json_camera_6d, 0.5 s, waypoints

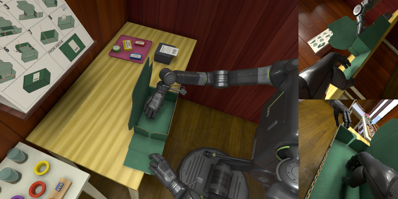R 31 77 973, -9 57 81, -52 67 -53, 30, tips 15 24 125, 21 69 125, 4 69 126, -12 69 121, -28 72 109. L 25 289 826, -52 3 85, 36 91 19, 41, tips 15 -19 124, 23 -74 125, 6 -74 125, -10 -41 67, -21 -39 60. Base. Camera 852, 4 -58 -81
{"right": {"position": [0.031, 0.077, 0.973], "rotation": [0.851, 0.469, -0.238, -0.518, 0.672, -0.529], "gripper": 0.030, "thumb": [0.015, 0.024, 0.125], "index": [0.021, 0.069, 0.125], "middle": [0.004, 0.069, 0.126], "ring": [-0.012, 0.069, 0.121], "little": [-0.028, 0.072, 0.109]}, "left": {"position": [0.025, 0.289, 0.826], "rotation": [0.773, -0.406, 0.487, 0.362, 0.913, 0.187], "gripper": 0.041, "thumb": [0.015, -0.019, 0.124], "index": [0.023, -0.074, 0.125], "middle": [0.006, -0.074, 0.125], "ring": [-0.010, -0.041, 0.067], "little": [-0.021, -0.039, 0.060]}, "base": [0.000, 0.000, 0.000]}

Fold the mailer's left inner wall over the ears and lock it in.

{"right": {"position": [0.033, 0.083, 0.981], "rotation": [0.853, 0.468, -0.233, -0.514, 0.670, -0.536], "gripper": 0.030, "thumb": [0.015, 0.025, 0.125], "index": [0.021, 0.070, 0.126], "middle": [0.004, 0.068, 0.125], "ring": [-0.012, 0.070, 0.121], "little": [-0.027, 0.071, 0.109]}, "left": {"position": [0.029, 0.212, 0.770], "rotation": [0.783, -0.409, 0.469, 0.364, 0.912, 0.187], "gripper": 0.039, "thumb": [0.014, -0.020, 0.124], "index": [0.024, -0.075, 0.125], "middle": [0.006, -0.075, 0.125], "ring": [-0.010, -0.041, 0.067], "little": [-0.021, -0.039, 0.060]}, "base": [0.000, 0.000, 0.000]}
